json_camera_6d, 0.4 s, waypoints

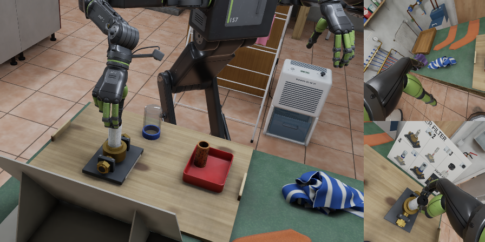R -178 -5 1032, -9 82 57, -22 54 -81, 25, tips 16 28 124, 24 68 125, 7 69 125, -10 42 57, -22 41 52. L 400 -190 1077, -12 81 58, -43 -57 70, 96, tips 15 12 123, 21 -106 124, 4 -106 125, -13 -107 122, -28 -104 102. Base. Camera 777, 12 -81 -57
{"right": {"position": [-0.178, -0.005, 1.032], "rotation": [0.972, 0.195, -0.132, -0.219, 0.541, -0.812], "gripper": 0.025, "thumb": [0.016, 0.028, 0.124], "index": [0.024, 0.068, 0.125], "middle": [0.007, 0.069, 0.125], "ring": [-0.010, 0.042, 0.057], "little": [-0.022, 0.041, 0.052]}, "left": {"position": [0.400, -0.190, 1.077], "rotation": [-0.897, 0.157, -0.414, -0.425, -0.568, 0.705], "gripper": 0.096, "thumb": [0.015, 0.012, 0.123], "index": [0.021, -0.106, 0.124], "middle": [0.004, -0.106, 0.125], "ring": [-0.013, -0.107, 0.122], "little": [-0.028, -0.104, 0.102]}, "base": [0.000, 0.000, 0.000]}

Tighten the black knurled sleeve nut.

{"right": {"position": [-0.179, -0.003, 1.033], "rotation": [0.501, 0.532, -0.683, -0.861, 0.224, -0.457], "gripper": 0.010, "thumb": [0.017, 0.047, 0.118], "index": [0.022, 0.056, 0.122], "middle": [0.006, 0.058, 0.121], "ring": [-0.010, 0.042, 0.056], "little": [-0.021, 0.041, 0.052]}, "left": {"position": [0.401, -0.191, 1.078], "rotation": [-0.896, 0.156, -0.415, -0.425, -0.567, 0.705], "gripper": 0.096, "thumb": [0.015, 0.012, 0.123], "index": [0.021, -0.106, 0.124], "middle": [0.004, -0.106, 0.125], "ring": [-0.013, -0.107, 0.122], "little": [-0.028, -0.104, 0.102]}, "base": [0.000, 0.000, -0.001]}
